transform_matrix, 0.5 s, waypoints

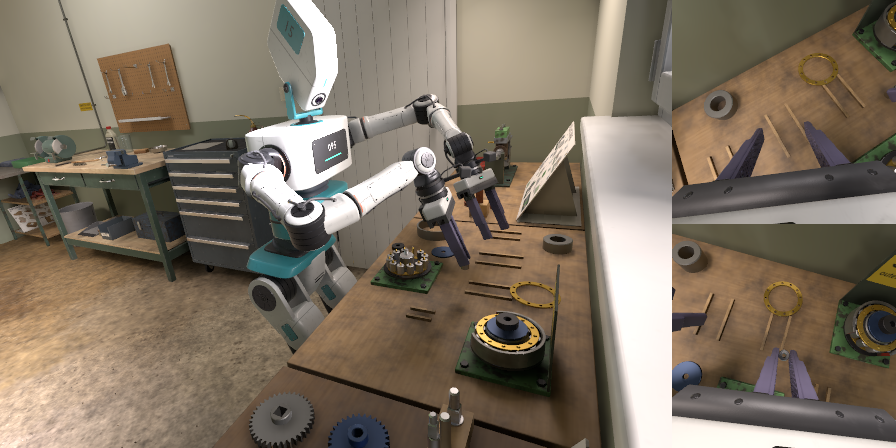R 562 -143 902, 38 5 -93, 13 -99 0, 19. L 604 69 890, 42 -18 -89, -39 -92 0, 75. Base. Camera 755 -1019 1363, -49 79 -36, 87 48 -12
right matrix: 0.917 0.132 0.376 0.562 0.121 -0.991 0.051 -0.143 0.379 -0.002 -0.925 0.902; gripper: 0.019
left matrix: 0.820 -0.385 0.423 0.604 -0.340 -0.923 -0.180 0.069 0.460 0.004 -0.888 0.890; gripper: 0.075
base: 0.000 0.000 0.000

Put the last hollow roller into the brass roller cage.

right matrix: 0.928 -0.028 0.371 0.399 -0.025 -1.000 -0.013 -0.047 0.372 0.003 -0.928 0.921; gripper: 0.000
left matrix: 0.813 -0.252 0.524 0.762 -0.213 -0.968 -0.135 0.175 0.541 -0.002 -0.841 0.868; gripper: 0.092
